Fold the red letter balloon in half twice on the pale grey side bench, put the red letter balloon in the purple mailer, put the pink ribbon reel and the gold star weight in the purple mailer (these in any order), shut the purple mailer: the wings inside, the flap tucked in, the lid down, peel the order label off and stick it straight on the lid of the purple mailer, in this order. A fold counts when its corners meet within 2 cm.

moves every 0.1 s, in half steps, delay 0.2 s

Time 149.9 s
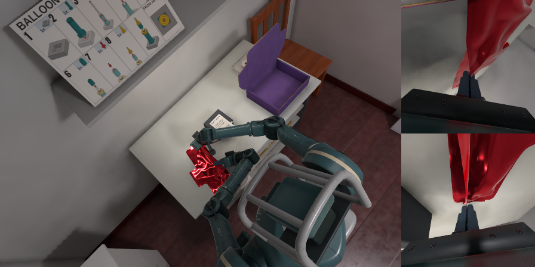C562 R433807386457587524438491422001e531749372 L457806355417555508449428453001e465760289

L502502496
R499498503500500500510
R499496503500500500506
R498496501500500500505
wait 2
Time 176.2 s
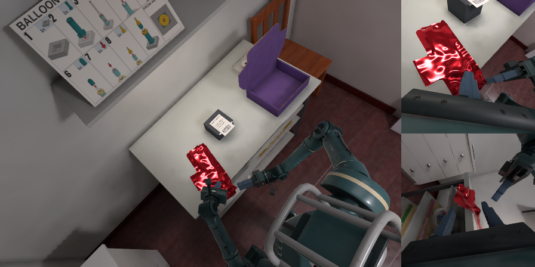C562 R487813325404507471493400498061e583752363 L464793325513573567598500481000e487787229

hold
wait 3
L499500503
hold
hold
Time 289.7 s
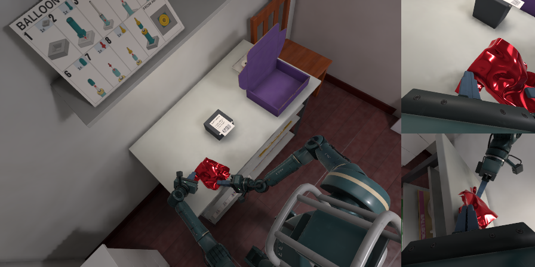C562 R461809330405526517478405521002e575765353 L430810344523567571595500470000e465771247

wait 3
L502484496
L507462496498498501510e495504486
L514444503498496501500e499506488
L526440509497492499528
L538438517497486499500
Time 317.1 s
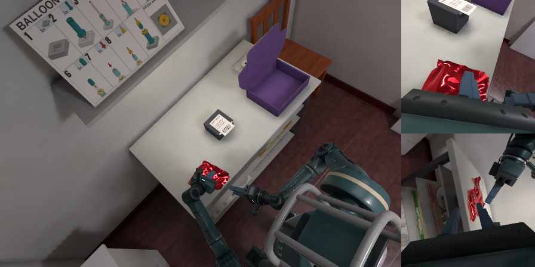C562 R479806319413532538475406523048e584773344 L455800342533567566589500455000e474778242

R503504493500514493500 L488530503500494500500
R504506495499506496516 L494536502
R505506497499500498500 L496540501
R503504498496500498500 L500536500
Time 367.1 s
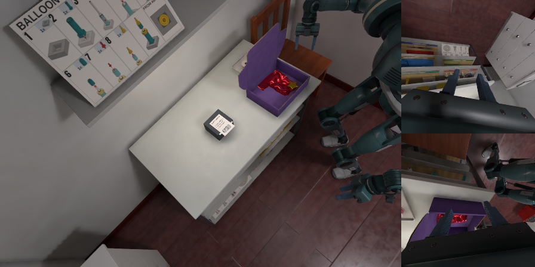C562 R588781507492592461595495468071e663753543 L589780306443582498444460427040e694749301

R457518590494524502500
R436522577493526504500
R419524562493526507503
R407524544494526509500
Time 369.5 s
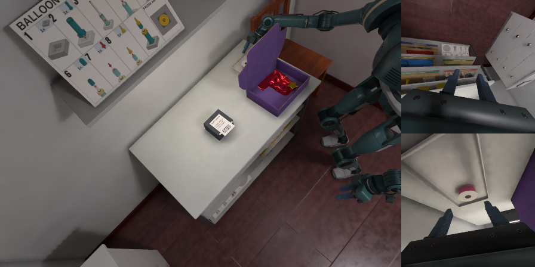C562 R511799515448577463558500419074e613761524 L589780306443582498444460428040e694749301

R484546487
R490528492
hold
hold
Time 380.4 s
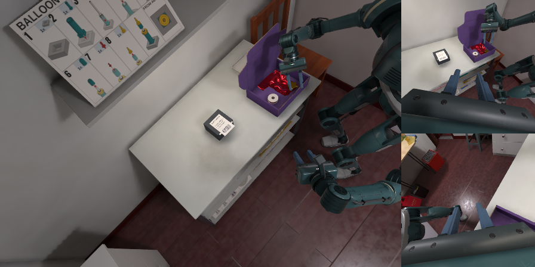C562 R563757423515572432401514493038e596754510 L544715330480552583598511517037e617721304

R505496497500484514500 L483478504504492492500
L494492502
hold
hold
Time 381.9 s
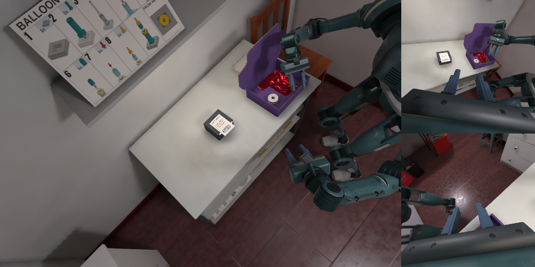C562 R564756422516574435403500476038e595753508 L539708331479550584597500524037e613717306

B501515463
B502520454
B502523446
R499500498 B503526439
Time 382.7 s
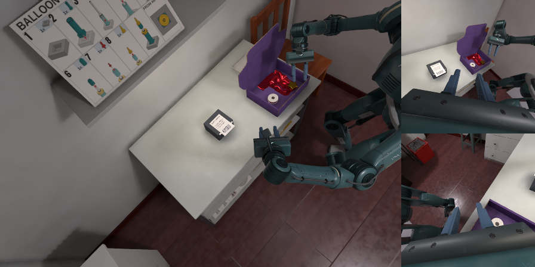C562 R568755436496574433400500505038e622753509 L517708356505550587600500495037e580717311

B505534418
B505535417
B505534418
B504534418
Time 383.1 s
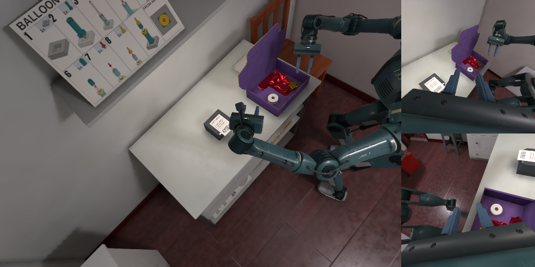C562 R573755446480574436404500529038e644753504 L504708381525550583596500471037e555717322

B504533422
B504531426
B504529430
B503527435
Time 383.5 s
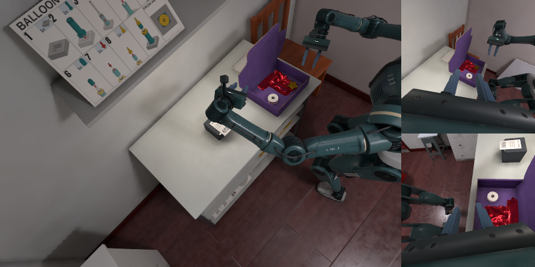C562 R581755454466574442414500550038e663753494 L499708406544550575586500449037e534717337

B502524443
B502521450
B502517459
B501513468
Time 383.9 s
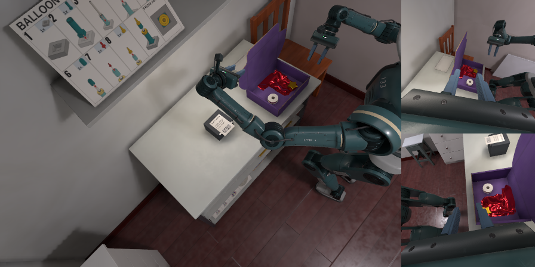C562 R587755458457574449424500564038e675753484 L499708426556550566576500435037e522717352

B500509478
B500505488
hold
hold
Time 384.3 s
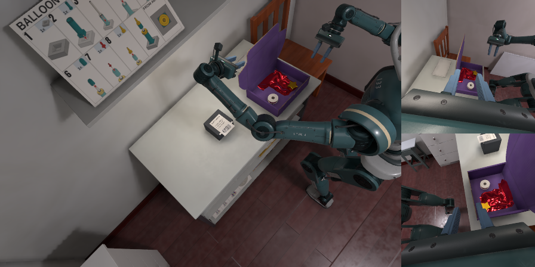C562 R591755460453574452428500570038e680753479 L500708434561550562571500430037e517717358

hold
hold
R500504500 L500504500
R500514500e500514500 L500514500e500514500
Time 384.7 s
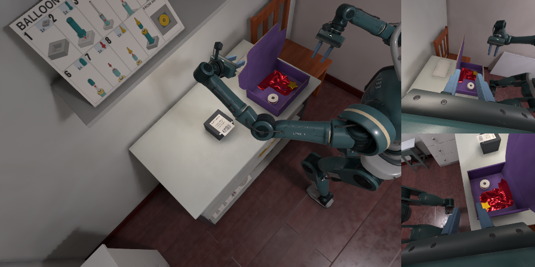C562 R591755460453574452428500570038e680753479 L500708434561550562571500430037e517717358

R500528500e500530500 L500528500e500528500
R500542500e500542500 L500544500e500542500
R500552500e503546498 L500552500e501550497
R500552500e503546498 L500552500e501548497
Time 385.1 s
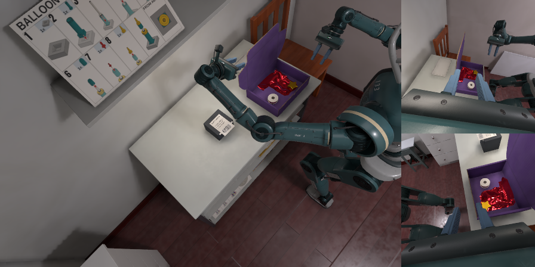C562 R590761460453574452428500570038e680759479 L500714434561550562571500430037e517722358

R500546500e502544499 L500544500e500542500
R500538500e498540501 L500538500e501538502
R500540500e498542501 L500540500e501540502
R500542500e500542500 L500542500e500542500
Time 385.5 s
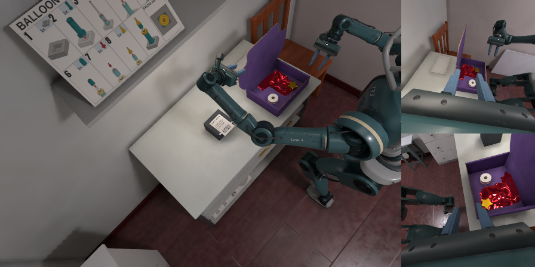C562 R591771460453574452428500570038e680768479 L499724434561550562571500430037e517732358

R500544500e500542500 L500542500e500542500
R500540500e498542501 L500538500e501540502
R500528500e495536503 L500528500e501532504
hold
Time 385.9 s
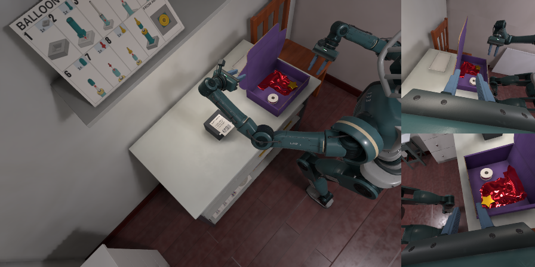C562 R590780460453574452428500570038e680777479 L499733434561550562571500430037e517741358

hold
hold
hold
hold
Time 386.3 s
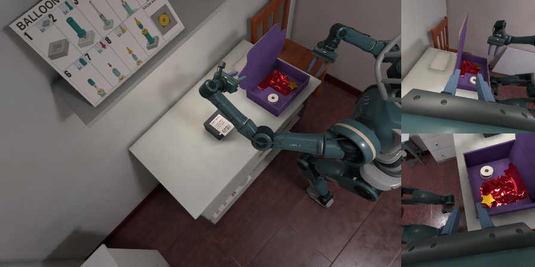C562 R590781460453574452428500570038e680779479 L500734434561550562571500430037e517743358

R484514494 L509488535
R467526491 L517474571500498500500
R459532489 L523466591
R463530489 L520468583
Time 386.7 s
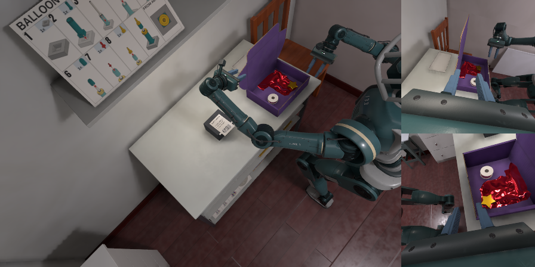C562 R587784459453574452428500570038e677780478 L501732441560550562572500430037e518740364

R477518491 L513480551
hold
hold
R500500500
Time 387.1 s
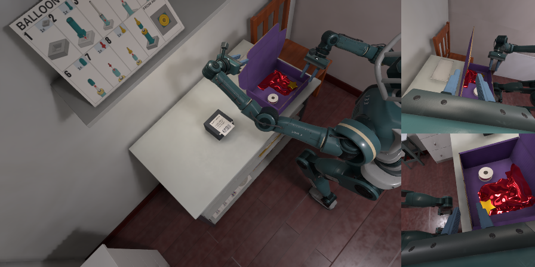C562 R582788457453574452428500570038e674782477 L504727453560550562572500430037e523732375

R498502501500500500496 L501500502500500500497
R495508496 L504504507
R490516490500500500492 L511508512499500498495
R483526482 L518514519
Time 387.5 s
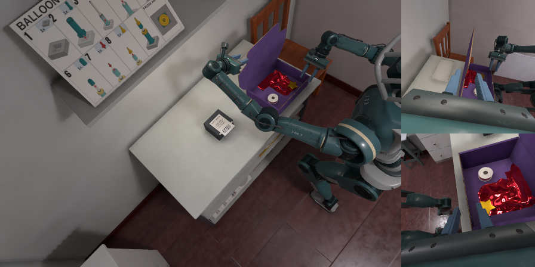C562 R582789457453574452428500570034e674782477 L504727453560550562572500430034e523732375

R478534479500500500495 L524516525500500500496
R477538477 L526520528
R477536477 L525520526500500500497
R482530481 L520516523
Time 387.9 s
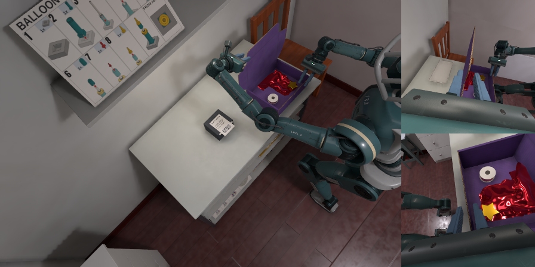C562 R578795453453574452428500570024e671785474 L509731458560550562572499431025e523736376

R487522487500500500490 L516510516500500500493
R494512494 L507506507
R498504497
L500500500
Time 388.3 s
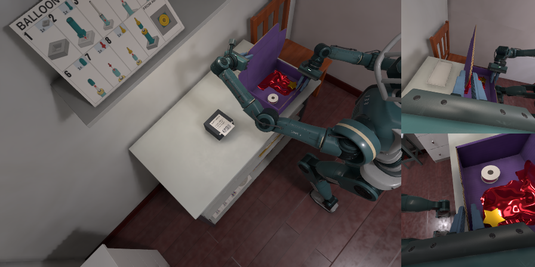C562 R575800450453574452428500570014e670787472 L512733462560550562572499431015e523739377

R500500500500500500495 L500500500500500500494
R500500500
R500500500500500500492 L500500500500500500493
hold
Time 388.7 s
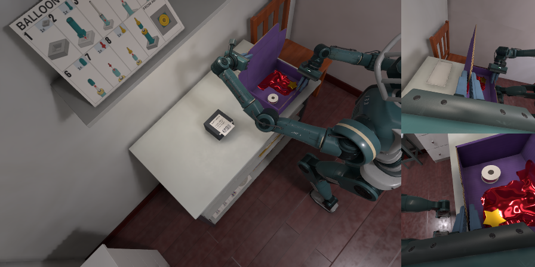C562 R575800450453574452428500570008e670787472 L512734462560550562572499431007e523739377

L502500499501500502500
L507500493508500509500
L514502485518500517500
L524506474528500527500
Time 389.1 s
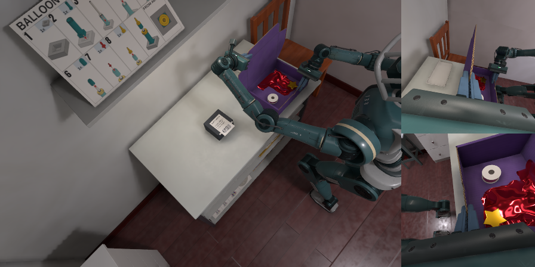C562 R575800450453574452428500570003e670787472 L512733461559550563572503431002e523741376

L534508468536502536500e479564415
L536510464541502540500
L536510464542502541500
L535514466544502540500
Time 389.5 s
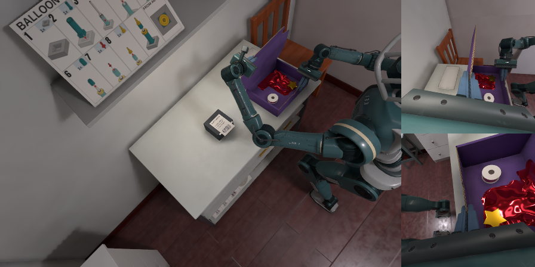C562 R575800450453574452428500570003e669787472 L519734455547547575567536435002e519753360

L535518466544504540500
L534518468546504539500
L532520469546504539500
L527520472546506539500
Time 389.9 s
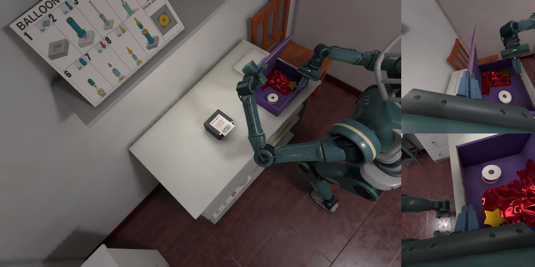C562 R575800450453574452428500570003e670787472 L526738448535535587550572451002e520765342

L525520476545508537500
L521522478546508539500
L518522480546508539500
L514522485543510539500
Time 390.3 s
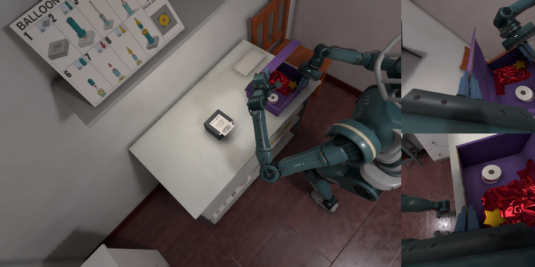C562 R575800450453574452429500570003e669787472 L531742443530516594524594476002e526775330

L512522489542512541500
L509522492542514541500
L506522494541514542500
L502522496539514544500
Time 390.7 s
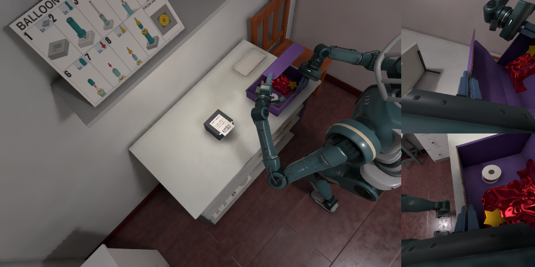C562 R575800449453574452429500570003e669787472 L534747440534497594494600505002e536789329

L499520498539516546500
L497520502537516547500
L493520504533516548500
L492518506529516550500
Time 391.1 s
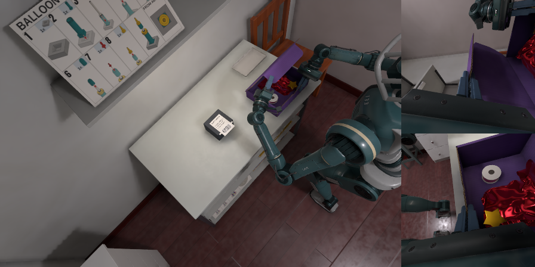C562 R574800449453574452429500570003e669787472 L534751440544484588465588533002e545799337

L490518507528516551500
L490518507526514550500
L488518508525512551500
L487516509520510551500
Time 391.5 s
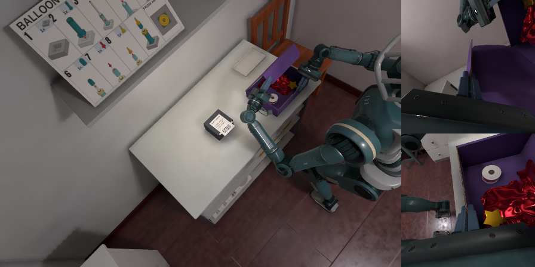C562 R574800449453574452429500570003e669787472 L533754442558482580443561555002e545799347

L487516509518508551500
L487514509518506551500
L487514509515506550500
L487512506511504541500
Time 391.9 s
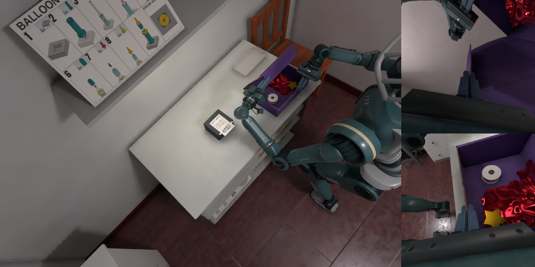C562 R574800449453574452429500570003e669787472 L532756444566489574431529566002e541795354

L489510505505504533500
L492506503492502513500
L496504498479502495500
L499500496468502478500
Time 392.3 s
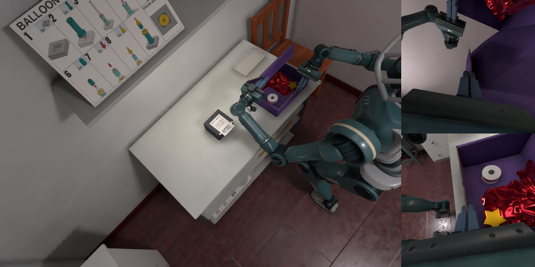C562 R574800449453574452429500570003e669787472 L530757445569497572429513569002e539792357

L501496494458502466500
L504496492453504459500
R503500501500498500510 L504496492455504458510
R503500501500498500506 L503494493463504463500
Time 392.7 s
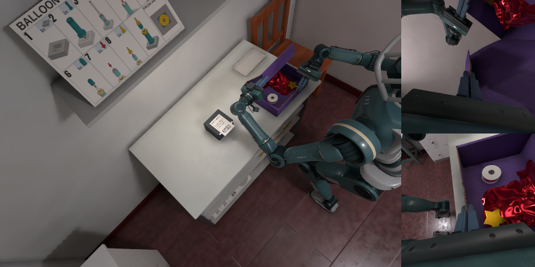C562 R574800449453574452429500570003e669787472 L531755444568499573435544562002e537791354

R501498502500500500510 L504490495471504471520
R501496502 L506486494477502480500
R501496502500500500515 L506486494479500480519e488490486
R501498502 L506488494480500482500
